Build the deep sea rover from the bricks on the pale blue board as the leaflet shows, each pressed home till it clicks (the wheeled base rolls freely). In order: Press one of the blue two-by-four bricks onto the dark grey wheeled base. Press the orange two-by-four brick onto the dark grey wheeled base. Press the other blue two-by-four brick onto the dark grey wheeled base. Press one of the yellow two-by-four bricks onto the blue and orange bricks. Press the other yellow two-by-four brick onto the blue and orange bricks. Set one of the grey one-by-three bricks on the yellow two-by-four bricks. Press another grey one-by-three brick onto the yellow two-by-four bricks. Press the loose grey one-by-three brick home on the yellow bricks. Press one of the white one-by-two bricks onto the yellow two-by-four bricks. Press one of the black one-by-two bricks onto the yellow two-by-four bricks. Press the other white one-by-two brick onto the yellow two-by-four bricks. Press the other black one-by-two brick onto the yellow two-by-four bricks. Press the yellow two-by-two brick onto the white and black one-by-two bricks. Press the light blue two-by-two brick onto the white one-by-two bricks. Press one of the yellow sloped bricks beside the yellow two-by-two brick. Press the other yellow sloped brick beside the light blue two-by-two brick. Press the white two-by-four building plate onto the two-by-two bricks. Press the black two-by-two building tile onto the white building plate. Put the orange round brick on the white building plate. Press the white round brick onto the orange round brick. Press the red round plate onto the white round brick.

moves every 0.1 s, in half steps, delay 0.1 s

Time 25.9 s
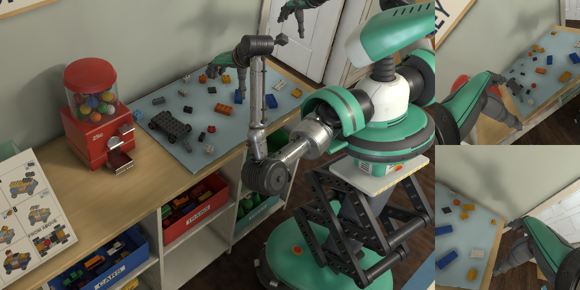C546 R579712610500600500445500584096t515488623i521606624m504606625r487607622l472604602e670687619 L520698506500600500556500417096t515512623i521394624m504394625r487393622l472396602e542719439

hold
Lm500502500
Li498500500m500519499r500511501l500502501
Li496500500m500544485r500542494l502524507
Li495500500m502555462r502564467l506554496
Lm502542456r503551448l507561468
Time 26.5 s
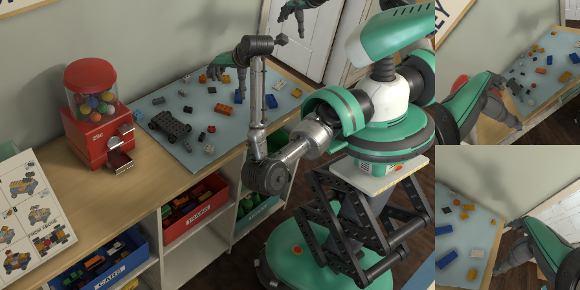C546 R579712610500600500445500584096t515488623i521606624m504606625r487607622l472604602e670687619 L520698506500600500556500417086t515512623i518395624m504427618r487422620l473410608e542719439

Li498500500m502518468r502524456l504538454
Lr501504479l502512463
Lm500501494l500500483
Lm500500496r500499495l501500494
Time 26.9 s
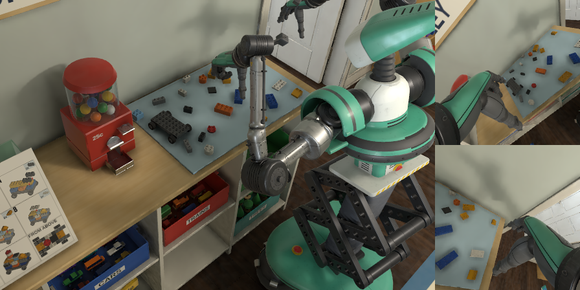C546 R579712610500600500445500584096t515488623i521606624m504606625r487607622l472604602e670687619 L520698506500600500556500417072t515512623i516395624m506456578r490461571l478461563e542719439

Rm500498500
Ri498500500m500481499r500489501l500498501 Lr500500498
Ri496500500m500456485r500458494l502476507 Lr500500499
Ri495500500m502445462r502437467l506446496
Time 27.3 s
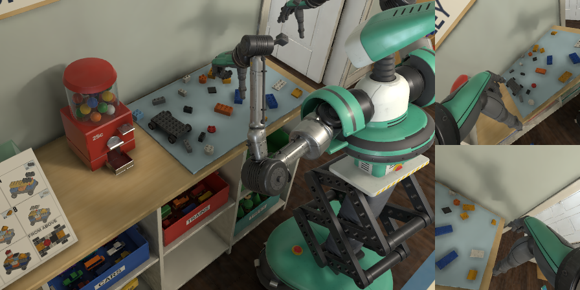C546 R579712610500600500445500584096t515488623i520606624m504594625r487600622l472602603e670687619 L520698506500600500556500417072t515512623i516394624m506456575r490460567l479461559e542719439

Rm502458456r503449447l507439468
Ri498500500m502482468r502476456l505461455
Rr501496479l501489465
Rm500499494l500501483
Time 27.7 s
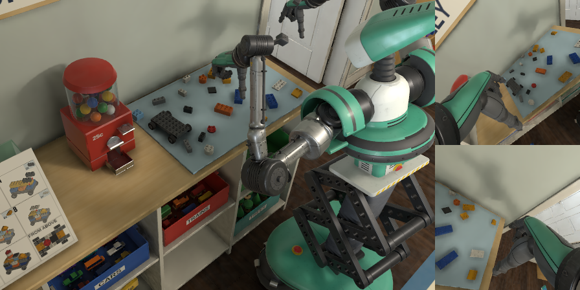C546 R579712610500600500445500584072t515488623i516604624m506544580r490540572l479538570e670687619 L520698506500600500556500417072t515512623i516394624m506456575r490460567l479461559e542719439

Rm500500496r500500498
Rr500501496l501500497 B500502501
B501509504
Rr500500498 B501518508
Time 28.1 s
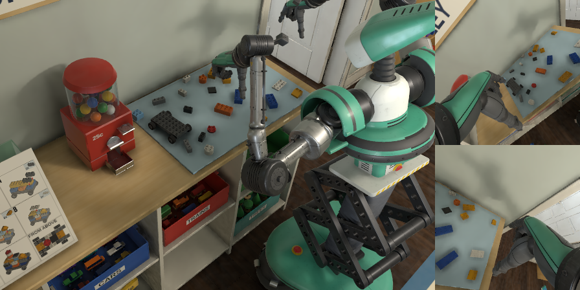C546 R579712610500600500445500584072t515488623i516605624m506544575r490540568l479539560e670687619 L520698506500600500556500417072t515512623i516394624m506456575r490460566l479461559e542719439

Rr500500499 B501527512
B501536515
B502544518
B503550521
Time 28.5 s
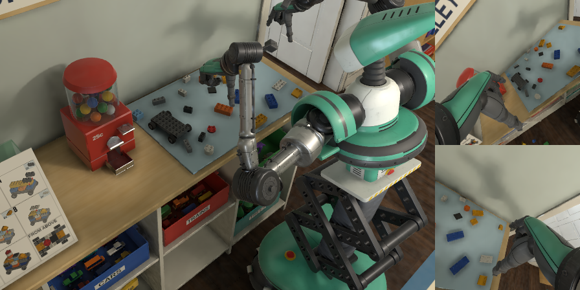C546 R565712601500600500442500582072t515488623i516605624m506544575r490540567l479539560e658687614 L510698495499600500559500419072t515512623i516394624m506456575r490460566l479461559e535719431

B503554524
B502559526
L499500498 B502562527
B502564527
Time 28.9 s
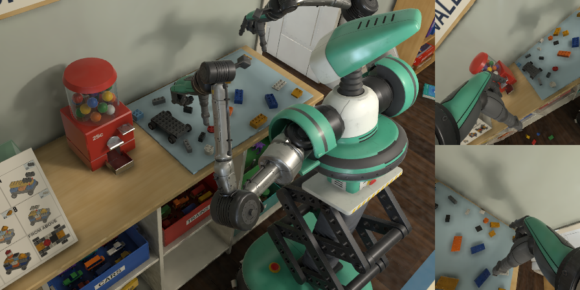C546 R539712583500600500437501578072t515488623i516605624m506544575r490540566l479539560e632687603 L491698474500600500564500423072t515512623i516394624m506456575r490460566l479461559e522719412

B503563527
B502562526
B502559525
B502555524
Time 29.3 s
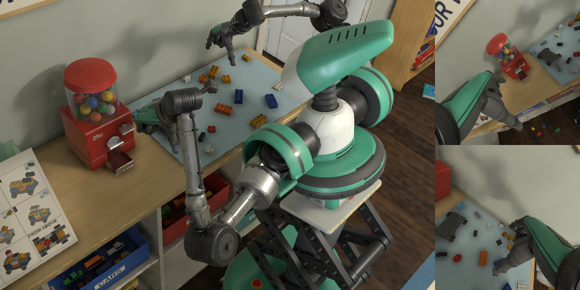C546 R512713561501600500431501572072t515488623i516605624m506544575r490540566l479539560e603687588 L472698448500600500570500428072t515512623i516394624m506456575r490460566l479461559e508719389

B503549522
B502543519
B502535515
B501527511
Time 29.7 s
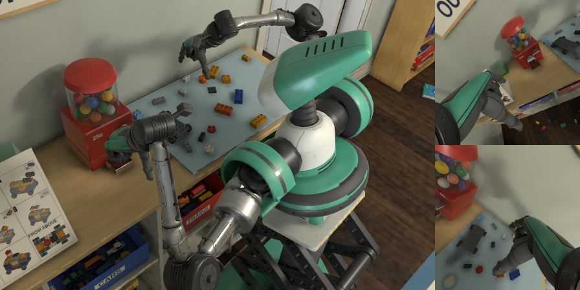C546 R492712542501600500427500568072t515488623i516605624m506544575r490540566l479539560e580687574 L459698427500600500574500432072t515512623i516394624m506456575r490460566l479461559e498719369

B501517508
B500508504
hold
hold
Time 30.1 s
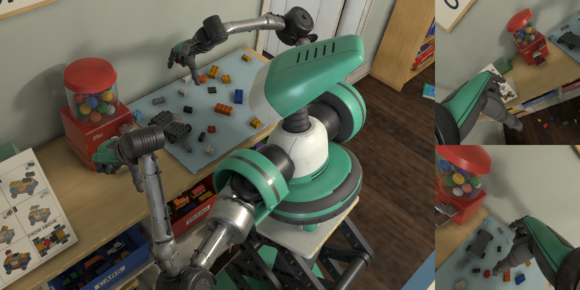C546 R486712535501600500426500567072t515488623i516605624m506544575r490540566l479539560e572687568 L456698420500600500575500434072t515512623i516394624m506456575r490460566l479461559e495719361

hold
hold
L496502501502500500500
L496502507503502497500
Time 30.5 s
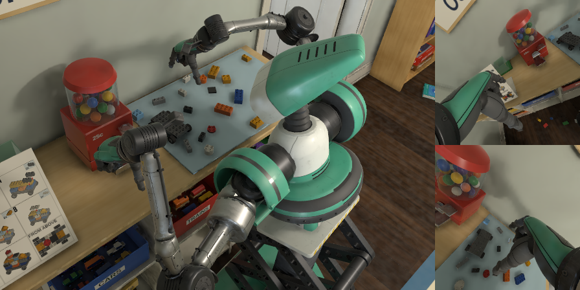C546 R486712536500600500426500567072t515488623i516605624m506544575r490540566l479539560e572687568 L456698420500600500575500434072t515512623i516394624m506456575r490460566l479461559e495719362

L495502512503502497500e487502507
L491504515505502497500e485508508
L490504517505502497500e484510508
L489506521507502494500e482506511
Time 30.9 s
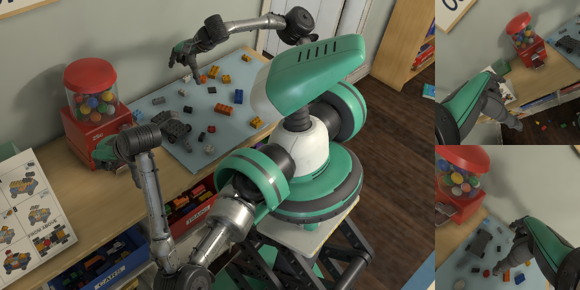C546 R486712536500600500426500567072t515488623i516605624m506544575r490540566l479539560e572687568 L454699423502600504574501433072t515512623i516394624m506456575r490460566l479461559e492720363

L489504528507504494500e480504511
L486506533506504492500e478504512
L486504535506504492500e477500514
L487504536506504492500e475500515
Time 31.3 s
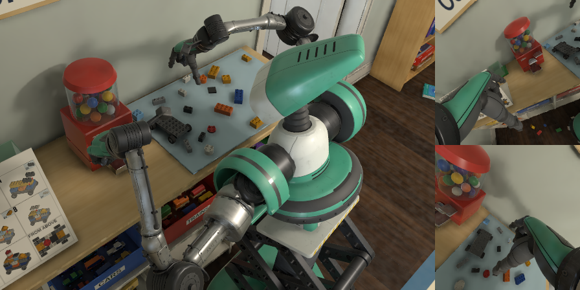C546 R486712536500600500426500567072t515488623i516605624m506544575r490540566l479539560e572687568 L452700429507599507572500431072t515512623i516394624m506456575r490460566l479461559e489721365

L486502541507504494500e473498517
L485500545507504494500e474496519
Re499504502 L487500547504502493500e474494521
L488500549504502493500e474488519
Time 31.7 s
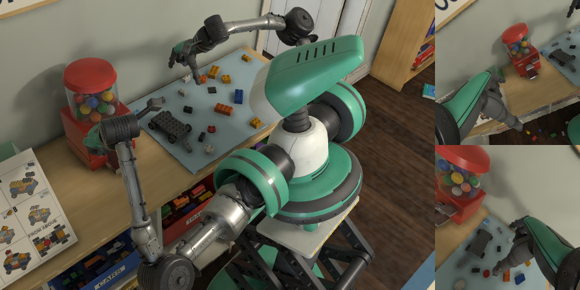C546 R486712536500600500426500567072t515488623i516605624m506544575r490540566l479539560e572687568 L449700437512599511570499429072t515512623i516394624m506456575r490460566l479461559e484720369

L488496549503500495500e476480519
L490498548501500496500
L489496546499498496500
L486496543499494496500
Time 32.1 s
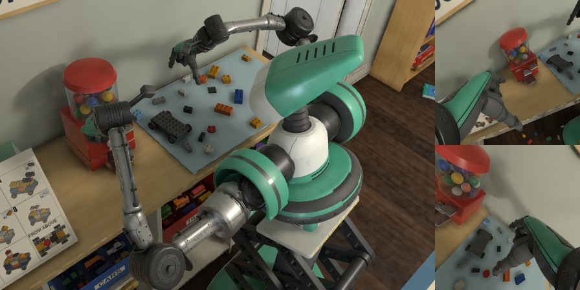C546 R487712536500600500426500567072t515488623i516605624m506544575r490540566l479539560e572688568 L447700448516598512570497429072t515512623i516394624m506456575r490460566l479461559e479717373

L485496539499492496500e486472518
L484494533498490499500e487472516
L482494525496486499500
L480496518496482499500
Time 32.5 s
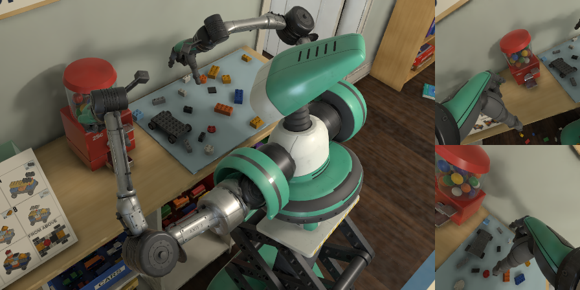C546 R486712536500600500426500567072t515488623i516605624m506544575r490540566l479539560e572687568 L443699455518598512574494433072t515512623i516394624m506456575r490460566l479461559e475711377

L473494509496480501500e497482511
L468492498496478501500e505478503
L467490486499474502500e550430471
L466492474499472502500e559428464
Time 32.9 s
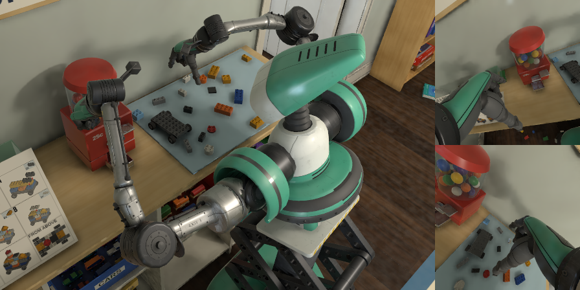C546 R486713536500600500426500567072t515488623i516605624m506544575r490540566l479539560e572687568 L438698456517598511583492444072t515512623i516394624m506456575r490460566l479461559e474707379

L455488454500464502500e568430458
L441488424504452501500e573440454
L434494405506446500500e572462452
L438494396508448500500e566474458
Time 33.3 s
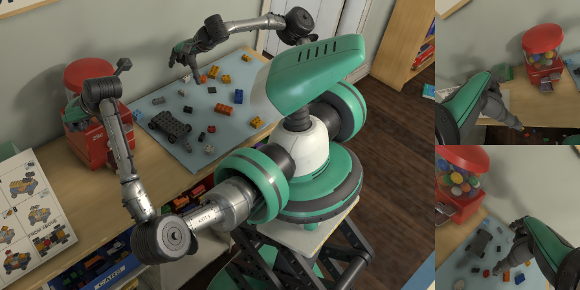C546 R487712536500600500426500567072t515488623i516605624m506544575r490540566l479539560e572687568 L432696452513598513591493459072t515512623i516394624m506456575r490460566l479461559e481697376

L453496405508456500500e554486468
L464500414508462500500e546494472
L467504411508462500500e546498472
L472508406510464499500e545500474
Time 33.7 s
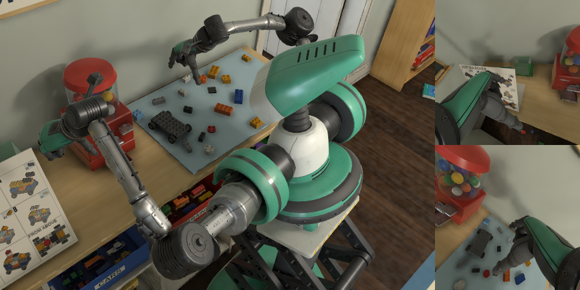C546 R486712536500600500426500567072t515488623i516605624m506544575r490540566l479539560e572687568 L422695432508597524599495489072t515512623i516394624m506456575r490460566l479461559e493693368

L477512403512466497500
L479516402514468497500
L482520407514468497500
L488526412514470497500e536520478
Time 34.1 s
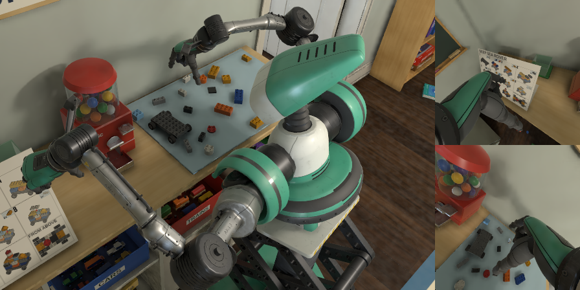C546 R486712536500600500426500567072t515488623i516605624m506544575r490540566l479539560e572687568 L416699411502593536599492515072t515512623i516394624m506456575r490460566l479461559e504696362

L493526417514472497500e532524481
L497528422513476495500e529524484
L497530431511478495500e528522487
L499530440511480495500e524520488
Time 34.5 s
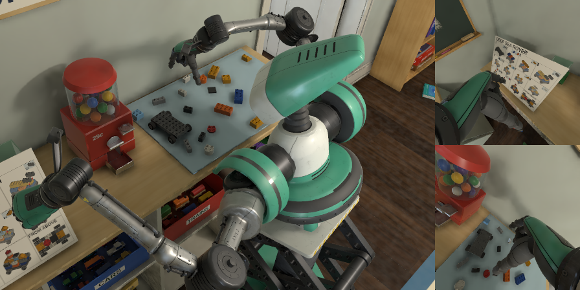C546 R487712536500600500426500567072t515488623i516605624m506544575r490540566l479539560e572687568 L415704397498590544595487530072t515512623i516394624m506456575r490460566l479461559e509700359

L501530446512482497500e522520488
L501526454510486498500e518518491
L501522465507488496500e513516493
L502518475505492497500
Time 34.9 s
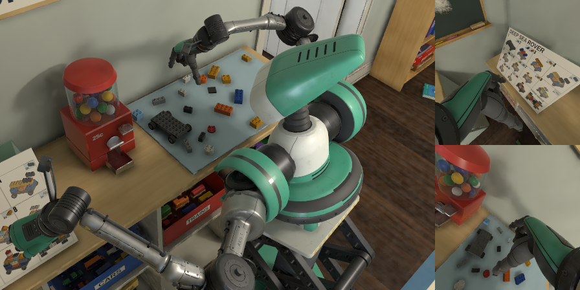C546 R487712536500600500426500567072t515488623i516605624m506544575r490540566l479539560e572687568 L415710386495586551590482540072t515512623i516394624m506456575r490460566l479461559e514705356

L502512483504494499500
L501508489502496500500
L501502496
hold
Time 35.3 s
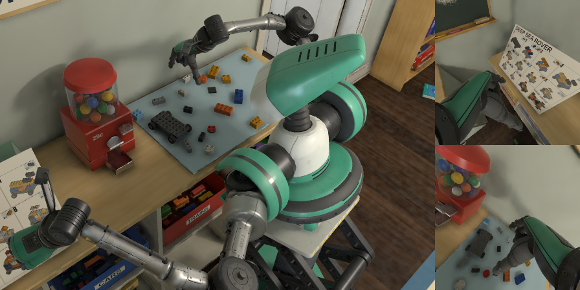C546 R487712536500600500426500567072t515488623i516605624m506544575r490540566l479539560e572687568 L415712383493585553588480543072t515512623i516394624m506456575r490460566l479461559e515706356

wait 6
E493502
E471510
E440521
E412530
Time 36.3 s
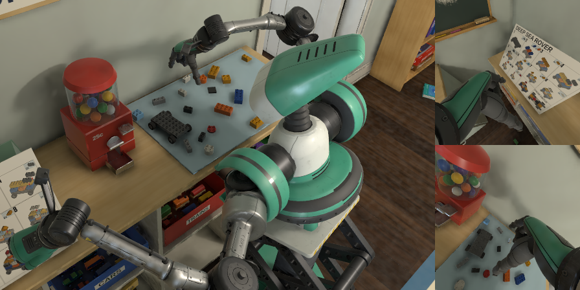C546 R486712536500600500426500567072t515488623i516605624m506544575r490540566l479539560e572687568 L415712383494585553588480543072t515512623i516394624m506456575r490460566l479461559e515706356

E402533
E414529
L502498499 E444519
hold
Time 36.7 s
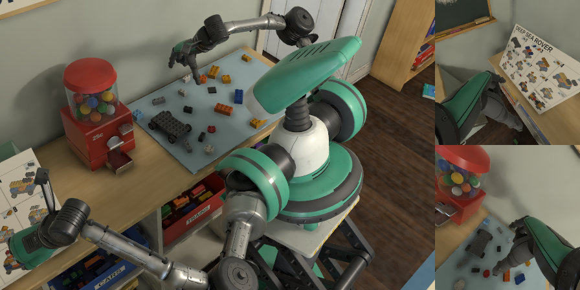C546 R486712536500600500426500567072t515488623i516605624m506544575r490540566l479539560e572687568 L415712383494585553588480543072t515512623i516394624m506456575r490460566l479461559e515706356

hold
hold
hold
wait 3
R500500497497500500500
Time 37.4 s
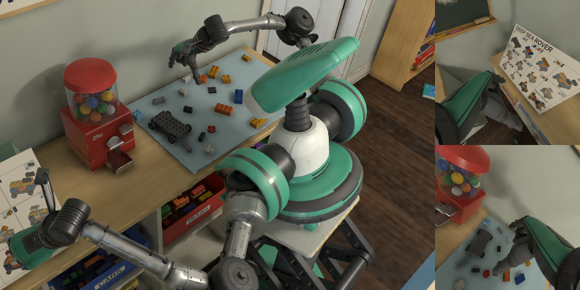C546 R486712536500600500426500567072t515488623i516605624m506544575r490540566l479539560e572687568 L415712383494585553588480543072t515512623i516394624m506456575r490460566l479461559e515706356

R498504491491500502500
R494508481484500503500e503504503 L500500500
R492512470476500506500e503504503
R491514460466500507500e507508507
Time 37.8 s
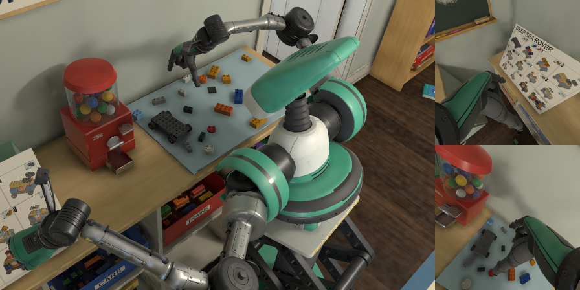C546 R486714533499600492426504567072t515488623i516605624m506544575r490540566l479539560e572688568 L415712383494585553588480543072t515512623i516394624m506456575r490460566l479461559e515706356

R490514450457500509500e507514510
R489510440447504510500e509518513
R489504432437506508500e506522513
R490494423426510508500e511522515
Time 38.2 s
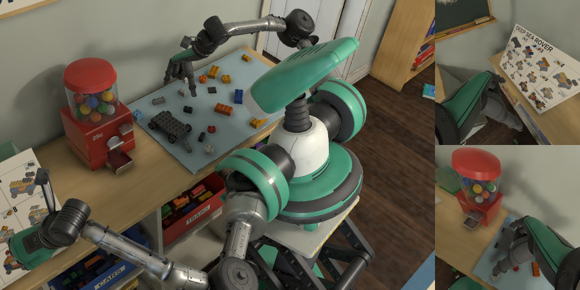C546 R483716521493592461426521564072t515488623i516605624m506544575r490540566l479539560e573690570 L415712383494585553588480543072t515512623i516394624m506456575r490460566l479461559e515706356

R490482420416514506500e512526516
R492464423408518503500e516528518
R492448429400522499500e517532519
R490430441391526493500e519530518
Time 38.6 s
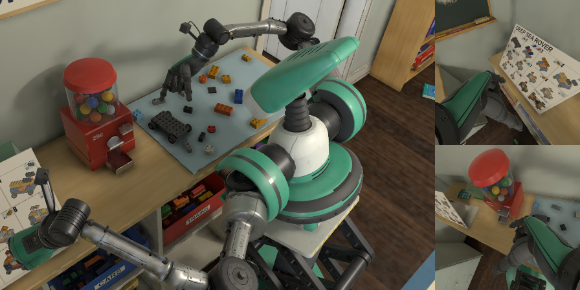C546 R481710503484555418431553549072t515488623i516605624m506544575r490540566l479539560e575695573 L415712383494585553588480543072t515512623i516394624m506456575r490460566l479461559e515706356

R485418462383530487500e520538519
R481404491376534480500e523540520
R476398522370536475500e525540518
R472402555364538469500e526540517
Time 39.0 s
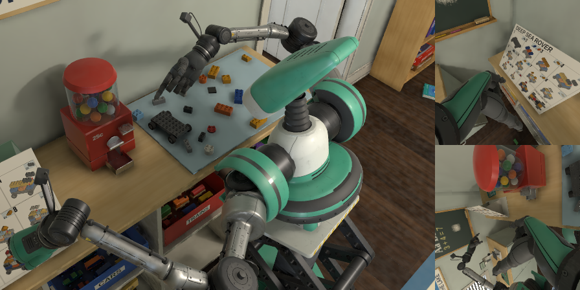C546 R477690497465482408446584504072t515488623i516605624m506544575r490540566l479539560e579701577 L415712383494585553588480543072t515512623i516394624m506456575r490460566l479461559e515706356

R467414589360538465500e528540515
R470430619359538463500e532536514
R483448642360538465500
R503462654364538467500
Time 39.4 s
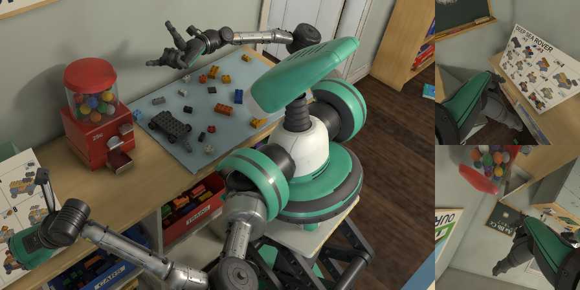C546 R469671518435431468459567439072t515488623i516605624m506544575r490540566l479539560e585708580 L415712383494585553588480543072t515512623i516394624m506456575r490460566l479461559e515706356

R524478657371540471500e560512510
R543496645381540473500e563508507
R559522630389540473500e569506505
R568548614397540472500e568502500
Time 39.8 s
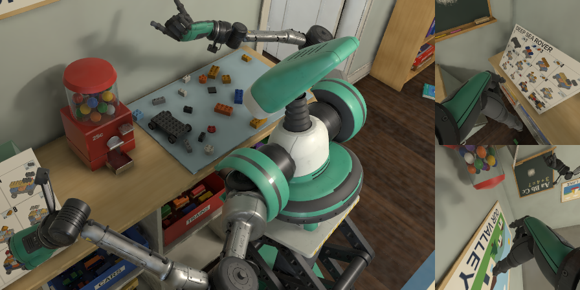C546 R474669551423454543447510416072t515488623i516605624m506544575r490540566l479539560e596711582 L415712383494585553588480543072t515512623i516394624m506456575r490460566l479461559e515706356

R577570597402542470500e565502497
R584588580405542467500
R587602566408540467500
R585604552409540469500
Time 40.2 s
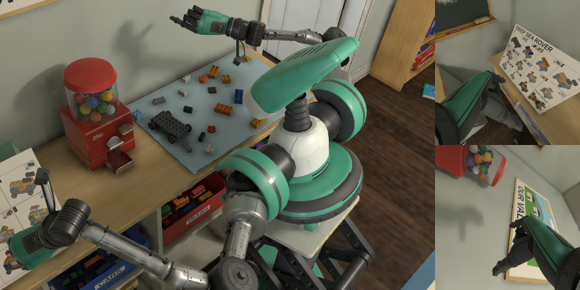C546 R492689573439521577421471446072t515488623i516605624m506544575r490540566l479539560e613712582 L415712383494585553588480543072t515512623i516394624m506456575r490460566l479461559e515706356

R582604542411538470500
R578596532412538472500e531512493
R573588520416538473500e526516496
R568576509422536476500e520514495
